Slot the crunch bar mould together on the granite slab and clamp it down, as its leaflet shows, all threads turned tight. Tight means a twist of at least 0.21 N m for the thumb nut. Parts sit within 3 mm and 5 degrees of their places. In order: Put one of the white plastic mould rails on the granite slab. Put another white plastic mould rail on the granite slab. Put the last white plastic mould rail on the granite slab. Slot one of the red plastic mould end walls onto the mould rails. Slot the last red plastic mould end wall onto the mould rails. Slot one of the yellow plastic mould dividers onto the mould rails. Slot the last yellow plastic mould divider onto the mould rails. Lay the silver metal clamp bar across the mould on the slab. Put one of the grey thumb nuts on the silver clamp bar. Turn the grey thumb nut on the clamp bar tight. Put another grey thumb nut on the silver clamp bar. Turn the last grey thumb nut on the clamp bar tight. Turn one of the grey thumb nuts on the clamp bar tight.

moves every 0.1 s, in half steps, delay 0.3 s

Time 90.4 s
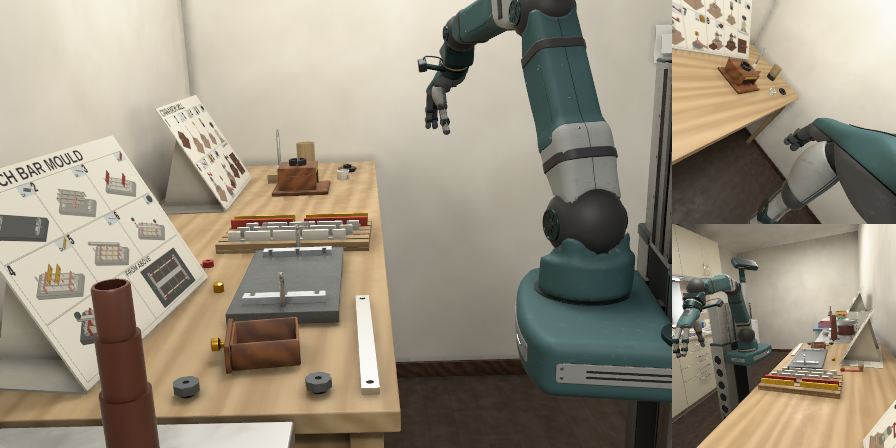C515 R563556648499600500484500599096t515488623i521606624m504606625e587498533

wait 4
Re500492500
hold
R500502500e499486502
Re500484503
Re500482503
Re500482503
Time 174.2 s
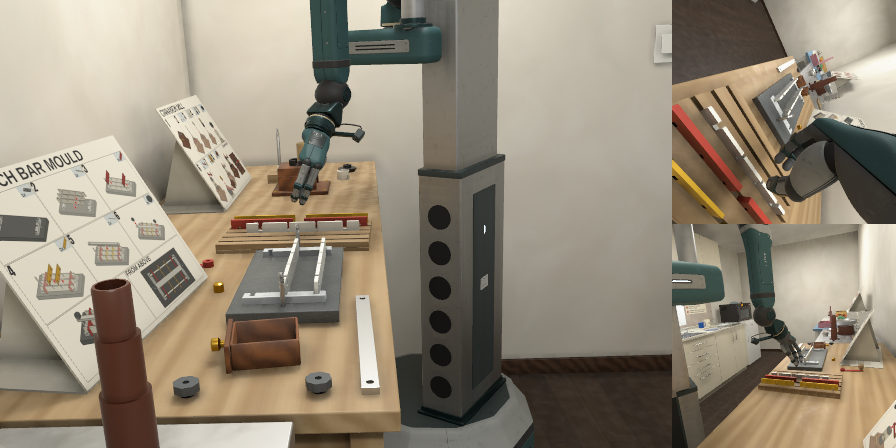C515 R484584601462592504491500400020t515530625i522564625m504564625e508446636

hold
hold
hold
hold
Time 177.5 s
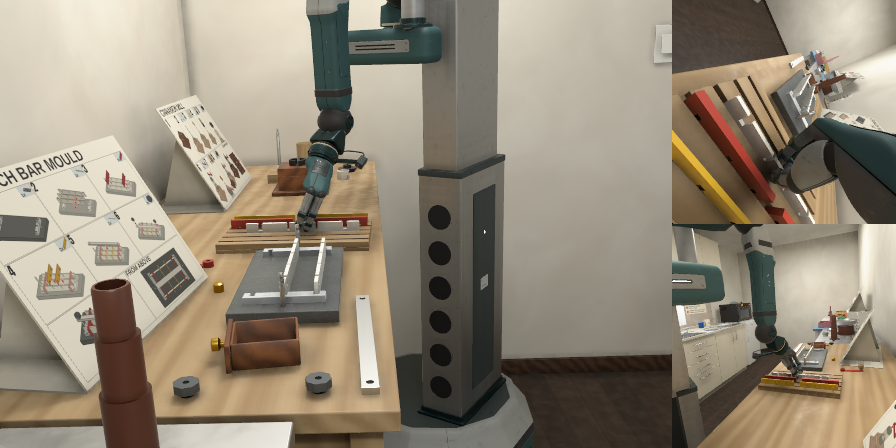C515 R485597600462593503491500400001t515540624i521555625m504556625e507459633

R498474499
R500458500
R500436500
R498420499t502517493i500489495m501494497
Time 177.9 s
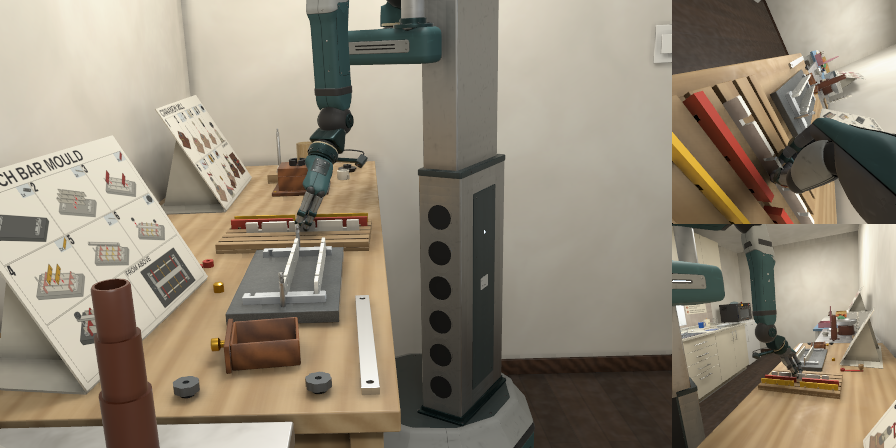C515 R485596600462593503492500400001t515540624i521555626m504556625e507458633

R488422489t502519493i499487495m501493497
R477432475499500502500t503522491i499486494m501492496
R460454452497500503500
R445472433498500506500
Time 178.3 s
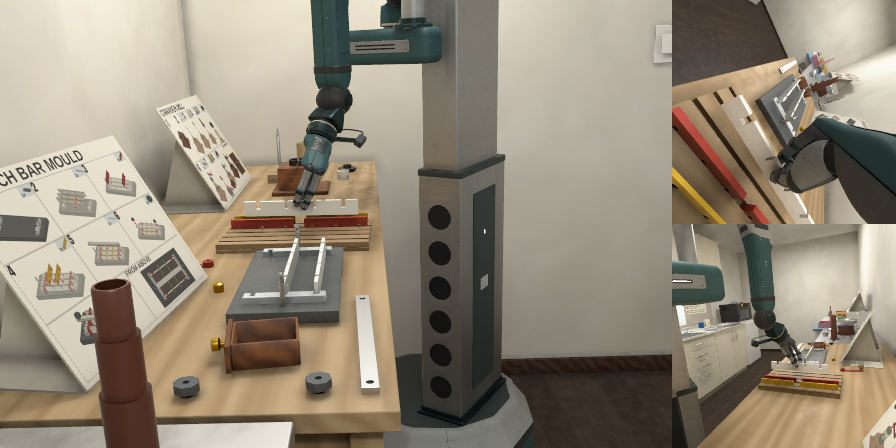C515 R485583600462593503492500400001t515540624i521555626m504556625e509445636

R439484427498498506500
R442488430498498506500
R457490446498498506500
R474494466
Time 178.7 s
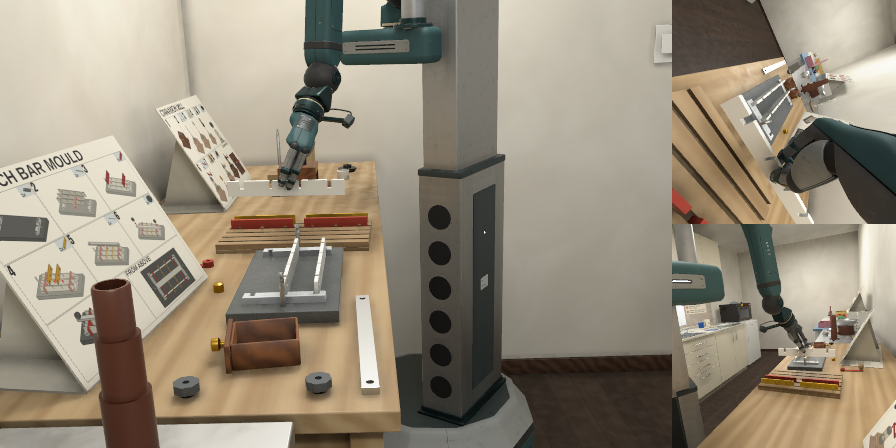C515 R479573592460592502492499400000t515540624i521555626m504556625e510438639

R488496484t502518493i499489495m500493497
Rt501515495i499491497m500494498
hold
Ri500490496
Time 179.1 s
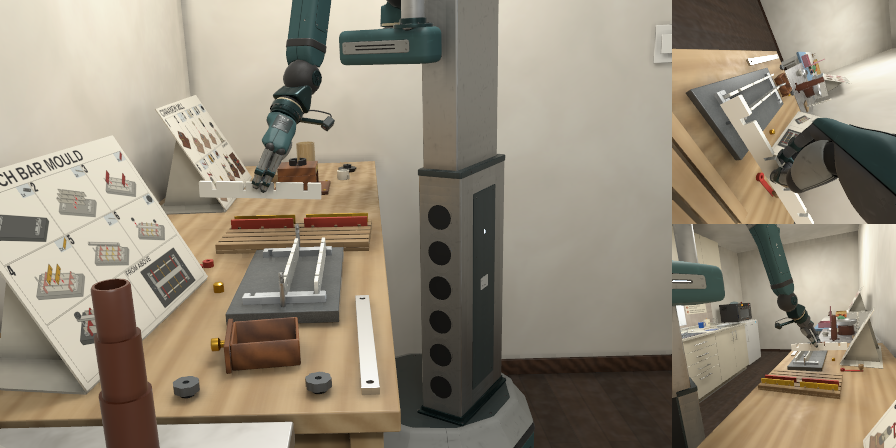C515 R467570578457590501493497400000t515540624i521555626m504556625e508442638

R500500500
hold
hold
hold
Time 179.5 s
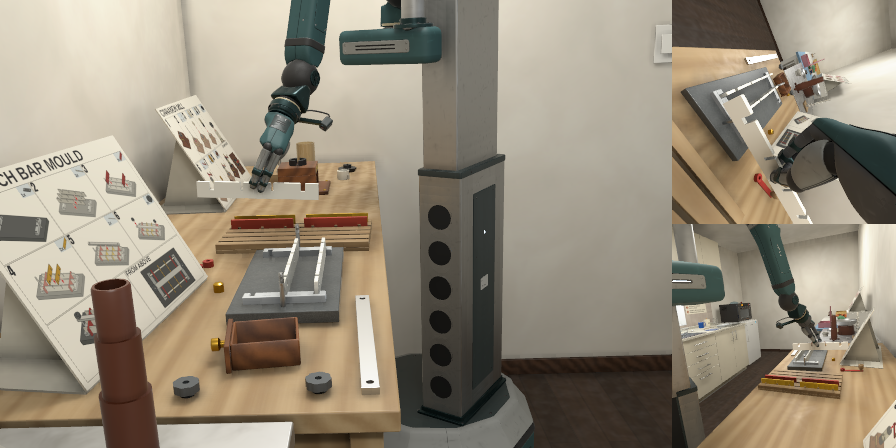C515 R466570578457590500493497400001t515540625i520556626m504556626e508442638

B498500499
B494500496
B490500492
B486500490
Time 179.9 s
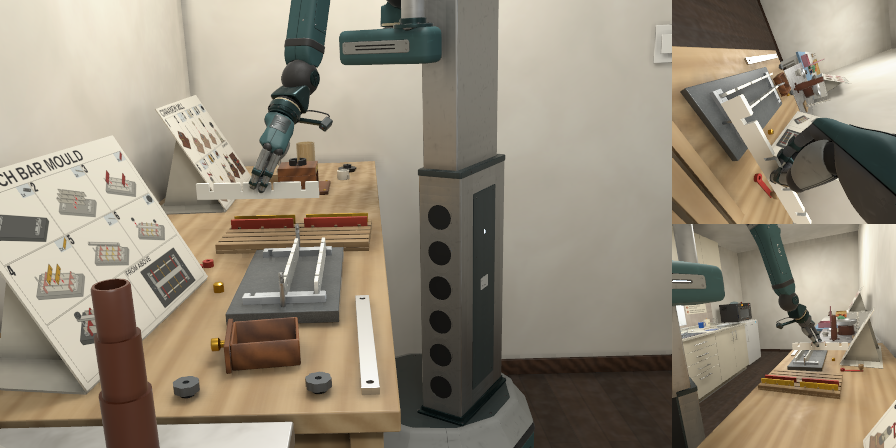C515 R466570578457590500493497400001t515540625i521555625m504556626e508442638

B482500487
B478500484
B474500482
B470501479
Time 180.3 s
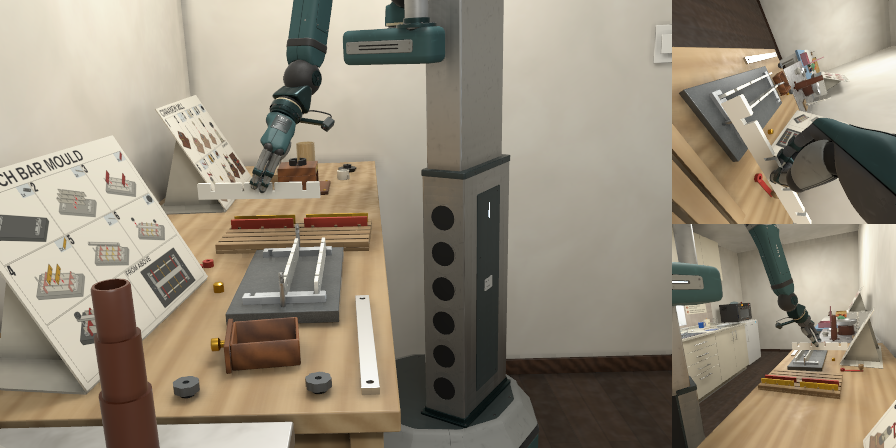C515 R467570577457590501491497400001t515540625i521555625m504556626e510442636

R500498500 B466501476
Rt502517493m500494496 B463501474
Rt502519492i499489496m500493496 B460501472
Rt502521491i499488495m501492496 B456501469
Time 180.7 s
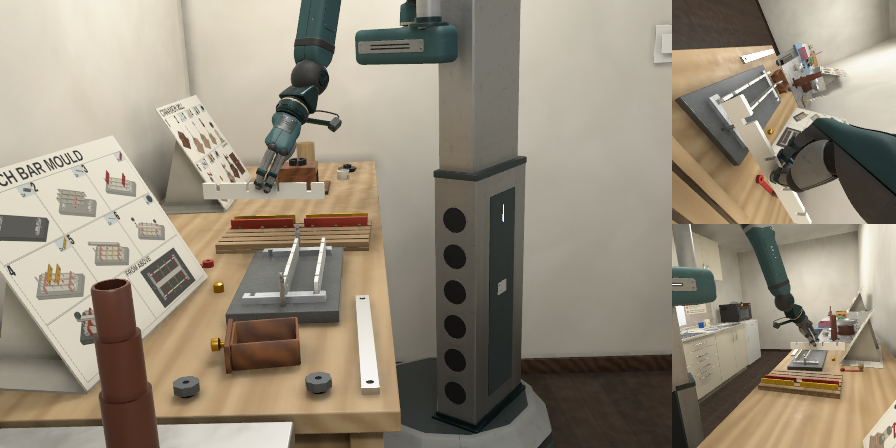C515 R469570576457590504485497401001t515540625i521555625m504556626e515442633

Rt502521491i499487494 B452501466
R502500501 B450502463
Ri498487495 B447502461
B444502461
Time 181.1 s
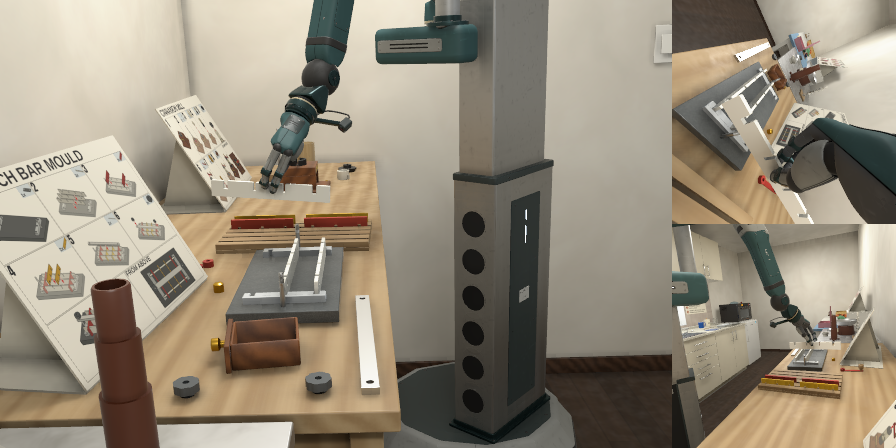C515 R473570574457590507477497403001t515540624i522556626m504556625e524442626

B441502459
B438503456
B437503454
R499500502 B435503454
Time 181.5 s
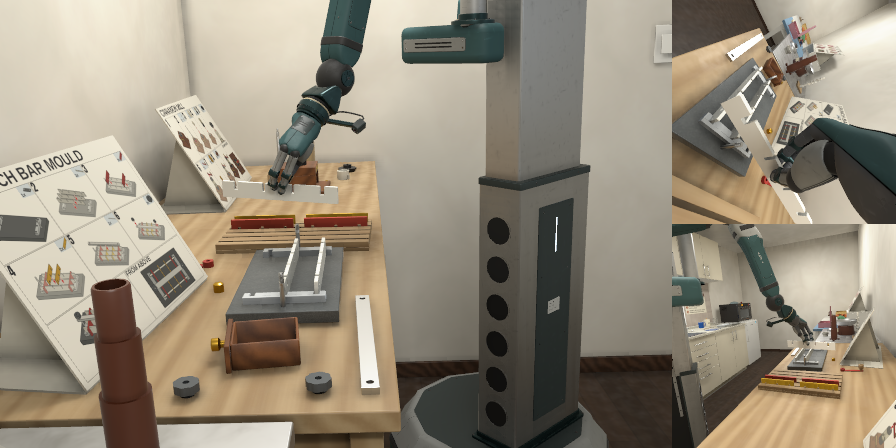C515 R477570571458590512465497406000t515540624i521556626m505556625e534442617

B433503453
B431503451
B429503450
B429504449
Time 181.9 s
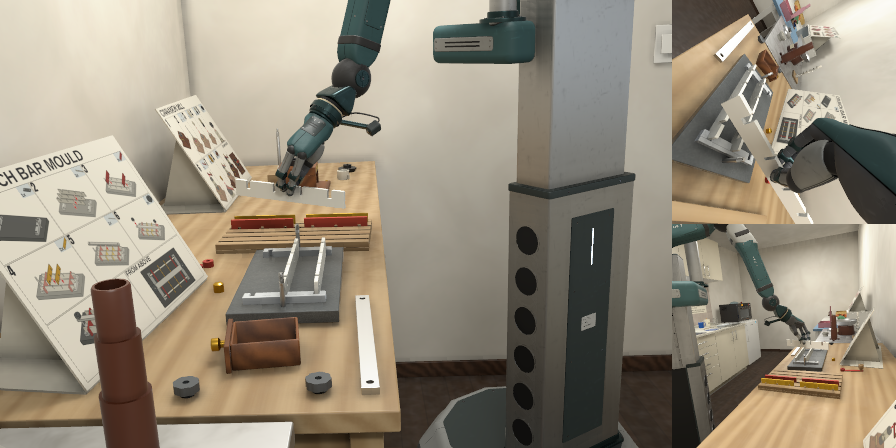C515 R482570566461590518452497412000t515540624i521556626m505556625e545442603

B427504447
B426504449
B426504449
B426504448
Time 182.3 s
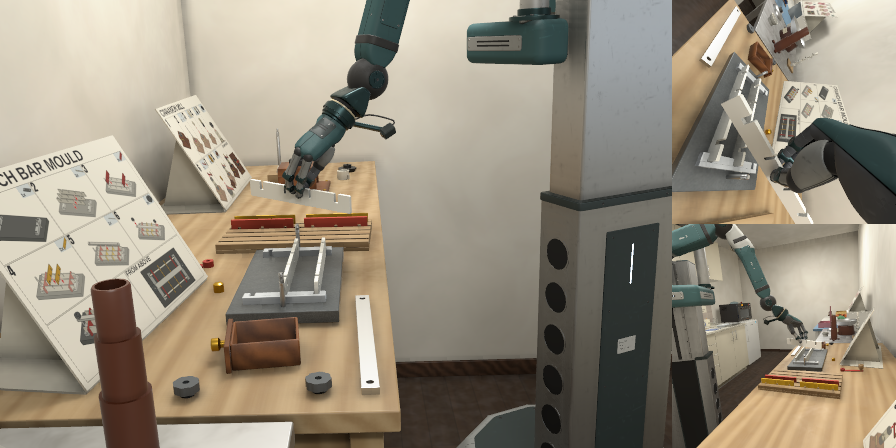C515 R487570560464590524439497421000t515540624i521556626m505556625e555442587

B426504448
B426504448
B426504447
B427504448
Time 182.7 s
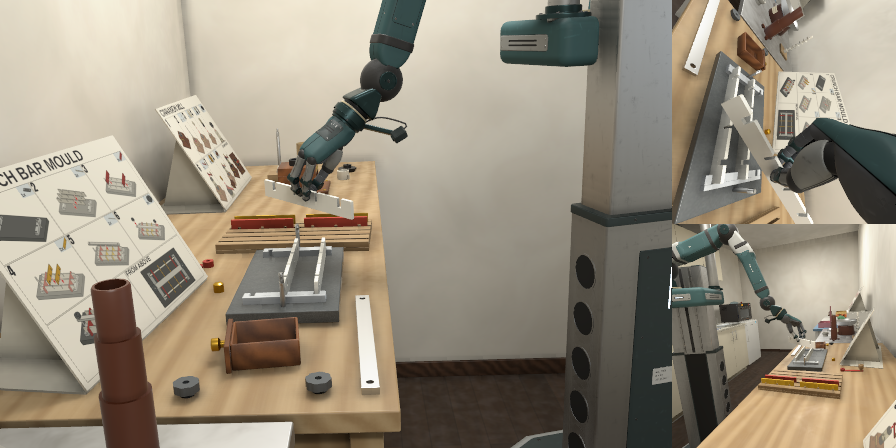C515 R491570553468590530427497432000t515540624i521556626m505556625e562442569

B427504449
B429504450
B430504451
B432504453
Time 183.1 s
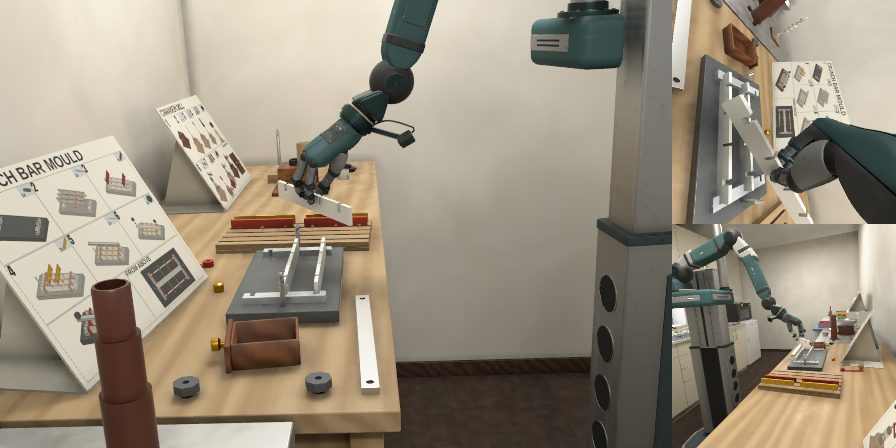C515 R493570546474590535417497445000t515540624i521556626m505556625e566442549

B433503454
B435503456
B437503457
B440503459
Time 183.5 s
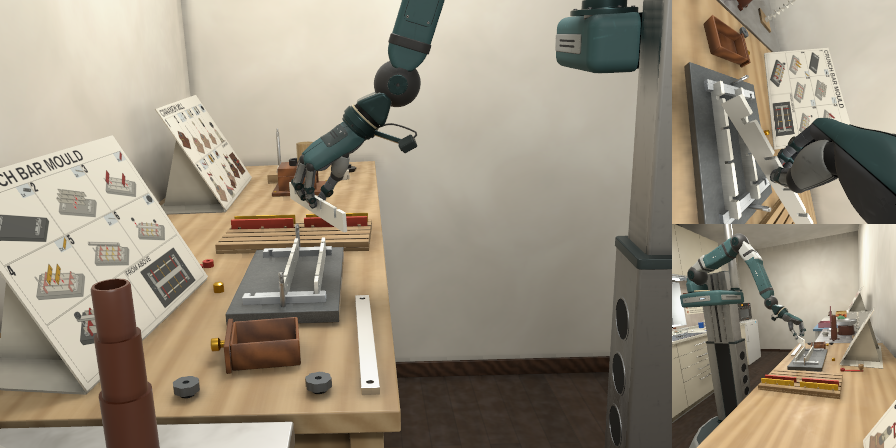C515 R494570539479590538410497457000t515540624i521556626m505556625e567442530

B442503461
B444502463
B448502466
B450502466
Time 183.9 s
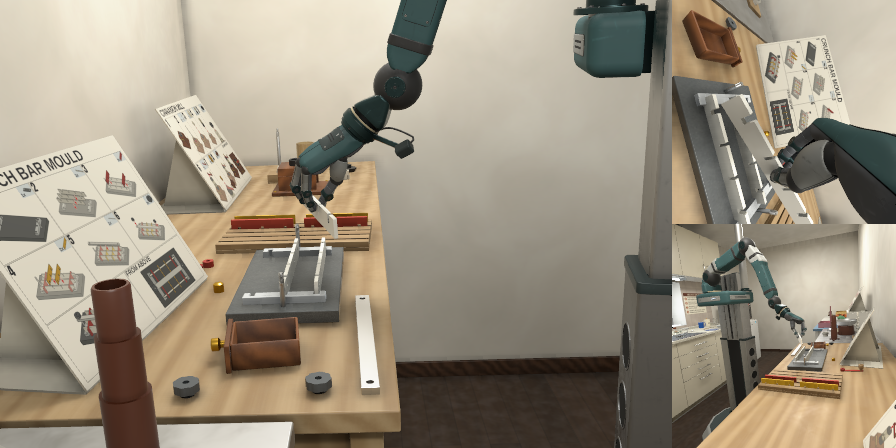C515 R494570532485590541404497472000t515540624i521556626m505556625e565442513

B453502469
B457501473
B461501475
R500498500m500491496 B464501476
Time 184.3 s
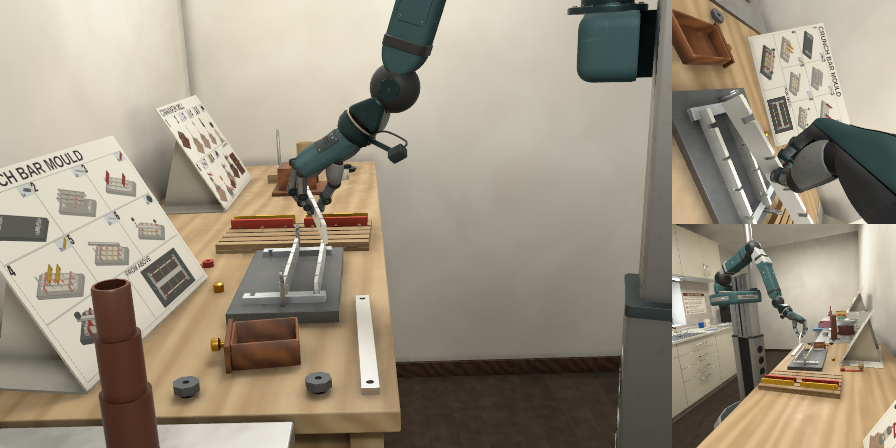C515 R494570526490590542401497484000t515540624i521556626m505556625e562442499

B467501479
B471500483
B475500485
R500500500 B478500486
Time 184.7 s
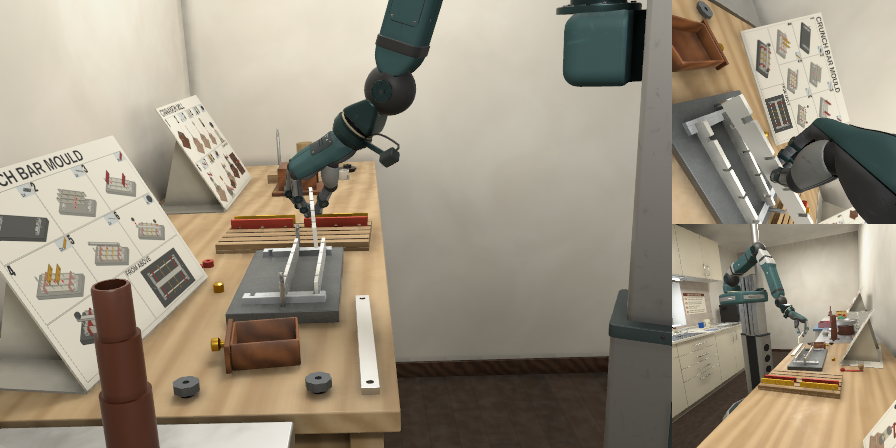C515 R493570522494590543400497493000t515540624i521556626m505556625e558442489

B482500488
B487500491
B491500493
B495500495
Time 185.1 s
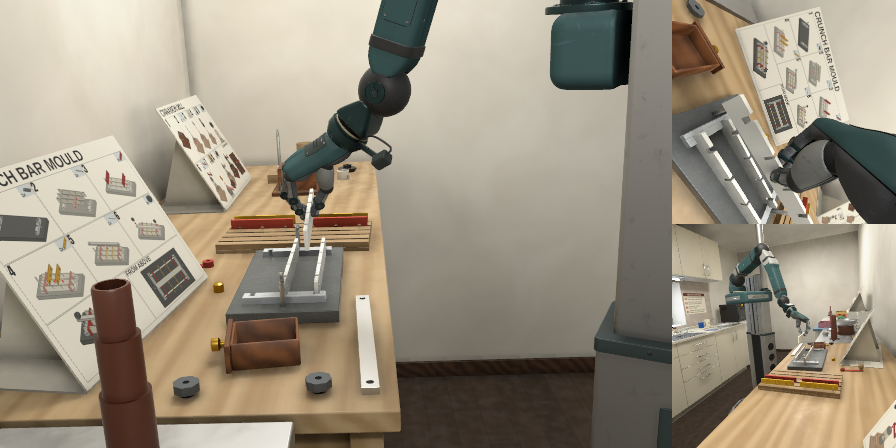C515 R491570519496590543400497498000t515540624i521556626m505556625e555442482

hold
hold
R484500510 B500500500
R463500521
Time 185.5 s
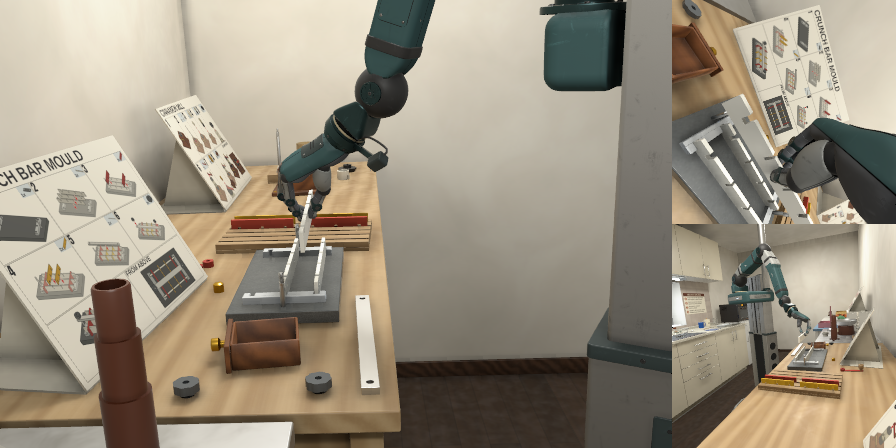C515 R491570517497590543400497500000t515540624i521556626m505556625e554442480

R438500534
R422500543502500501500
R427514537
R442532524502500504500
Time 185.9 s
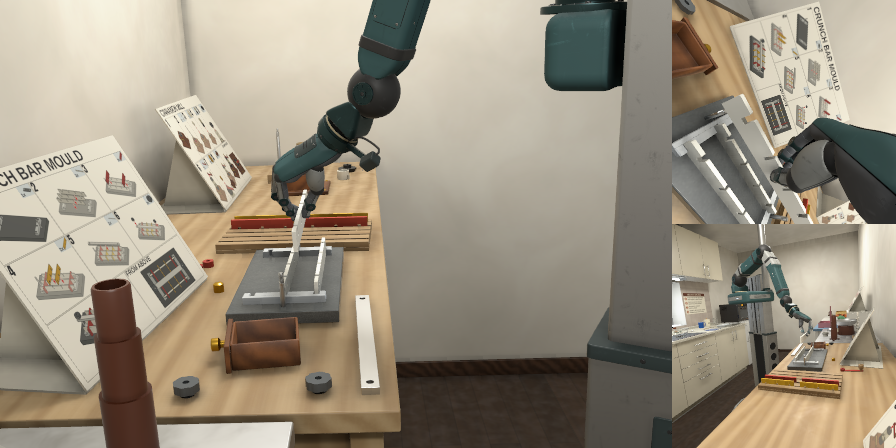C515 R487570519497590543400497500000t515540624i521556626m505556625e553444480

R467548508502500507500
R487558497503500505500
R497556495
R500546497
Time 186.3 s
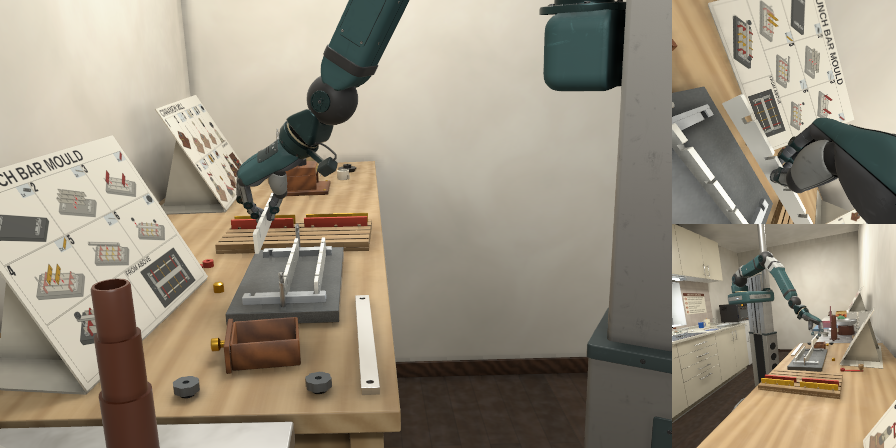C515 R471574527496590544400496500000t515540624i521556626m505556625e550457482

R500530497502500501500t502517494i500489496m500492496
R500516497t502514495i500491496m500493496
hold
Ri499492497
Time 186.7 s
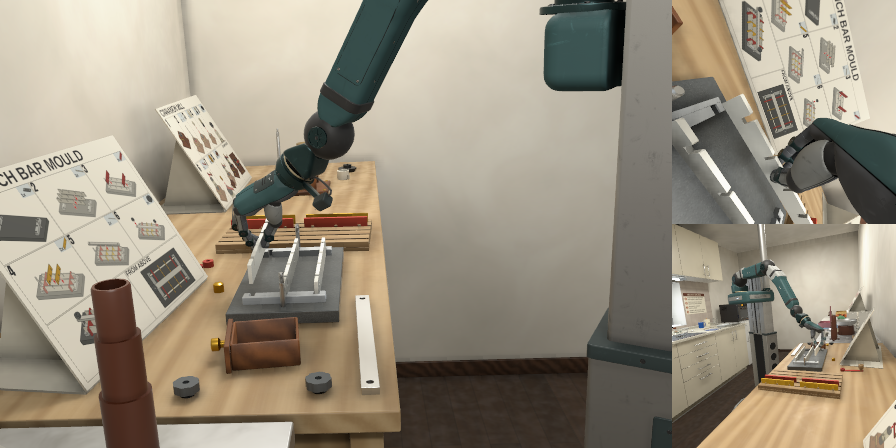C515 R470586527494589544400494500000t515540624i521556626m505556625e548468482

Rm500494497
hold
hold
R500502500498498496500
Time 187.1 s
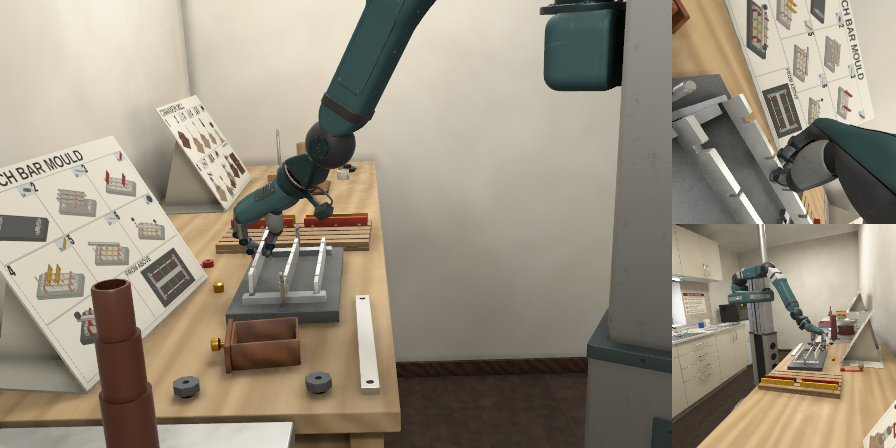C515 R470588527494589545400493500001t516540625i522556625m505555625e548470482

R499504502498498490500
R500506500497498492500
R500508500
R500510500500500500500
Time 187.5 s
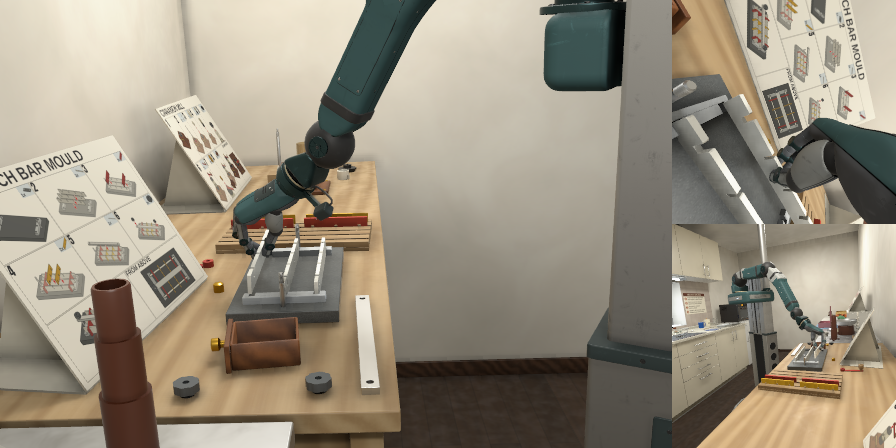C515 R470588527494589545400494499001t516540625i522556626m504555625e548471482

R501510498
R501506498
R500506497
R500506497
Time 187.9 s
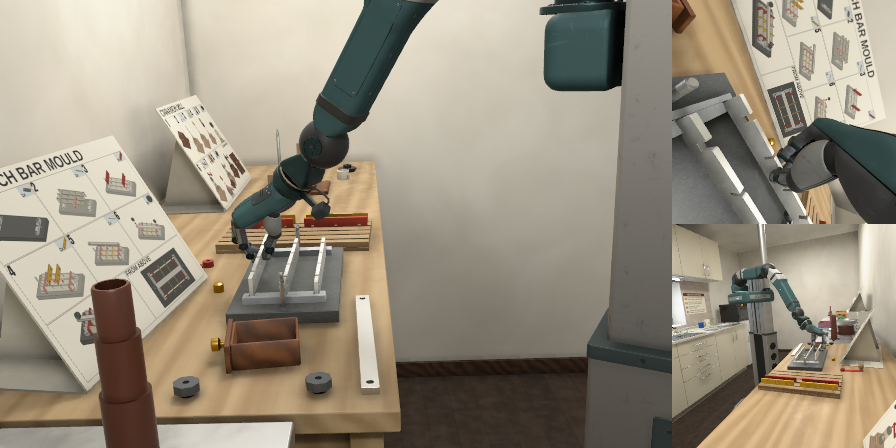C515 R470590527498590543400498499001t516540625i522556626m504555625e548473482

R500504497
R501504498
R501504498t501516494i499490496
Rt501518493i499489496m500493497
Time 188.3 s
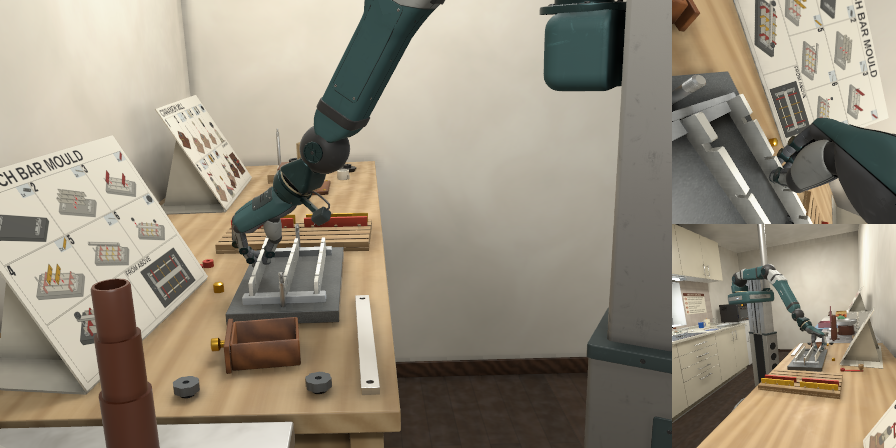C515 R469592527498590543400498498001t516540625i522556626m504555625e548474482

R501502498t501520492i498488495
R501504498t501521491i498487495m500492496
R501504498
R501504498t502518493i499489496m501493497
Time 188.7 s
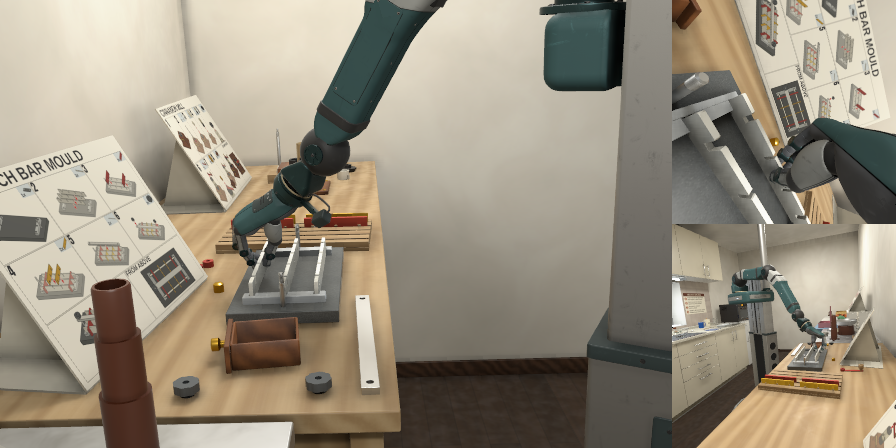C515 R469593527498590543400498498001t515540625i522556626m504555625e548475482

R501506498t502519492i499487495m501493496
Rt502520492m501492496
R501504498
hold
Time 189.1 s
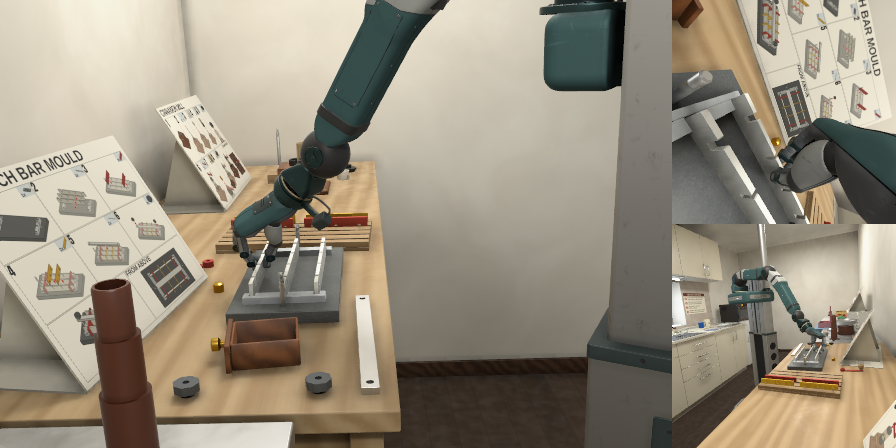C515 R470593527498590543400498499000t515540624i521556626m503556625e548476482

hold
hold
R500500500
hold
